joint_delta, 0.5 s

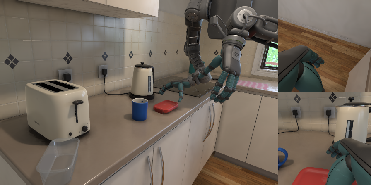R joints -51 17 -28 125 -69 -85 151, 196 -275 79, 58 -17 -80, -8 -99 15, 96, tips 15 -19 119, 21 113 120, 4 114 121, -13 114 117. L joints 49 26 -62 109 33 -94 120, 517 15 255, 4 -52 -85, -68 -64 36, 96, tips 15 12 123, 21 -106 124, 4 -106 125, -13 -107 122. Torso joints 666. Base. Camera 1104 181 388, -77 -57 -28, -61 79 5

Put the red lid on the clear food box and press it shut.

R523506506461518512519500t500501500i501500500m500501500r500499501 L500500500500500500500500
